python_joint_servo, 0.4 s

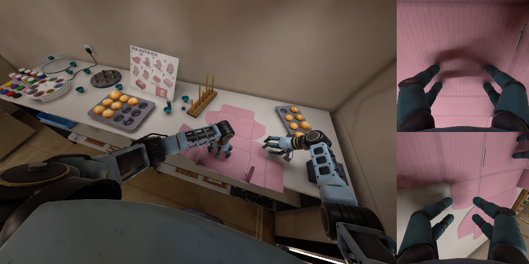R joints 34 22 -16 53 60 -74 -93, 576 -237 47, 19 52 -84, 3 85 53, 35, tips 18 -26 131, 19 25 131, -19 26 131, -19 -25 131. L joints 41 6 -64 66 35 -81 -41, 482 16 17, 8 0 -100, 4 100 0, 82, tips 18 49 131, 19 -49 131, -19 -48 131, -19 48 131. Torso joints 883. Base. Head 18 55. Camera 122 21 692, 54 18 -82, 31 -95 0
right.servo_j([0.585, 0.382, -0.277, 0.919, 1.043, -1.298, -1.626])
right.gripper.move(0.035)
right.move_thumb(0.018, -0.026, 0.131)
right.move_index(0.019, 0.025, 0.131)
right.move_middle(-0.019, 0.026, 0.131)
right.move_ring(-0.019, -0.025, 0.131)
left.servo_j([0.716, 0.105, -1.116, 1.152, 0.618, -1.410, -0.713])
left.gripper.move(0.082)
left.move_thumb(0.018, 0.049, 0.131)
left.move_index(0.019, -0.049, 0.131)
left.move_middle(-0.019, -0.048, 0.131)
left.move_ring(-0.019, 0.048, 0.131)
torso.move(0.883)
base.move(0.000, 0.000, 0.000)
head.move(0.315, 0.959)

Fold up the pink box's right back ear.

right.servo_j([0.603, 0.357, -0.284, 0.835, 1.039, -1.254, -1.673])
right.move_middle(-0.019, 0.026, 0.132)
right.move_ring(-0.019, -0.025, 0.132)
left.servo_j([0.711, 0.106, -1.118, 1.144, 0.613, -1.394, -0.714])
left.gripper.move(0.084)
left.move_thumb(0.019, 0.049, 0.132)
left.move_index(0.019, -0.051, 0.132)
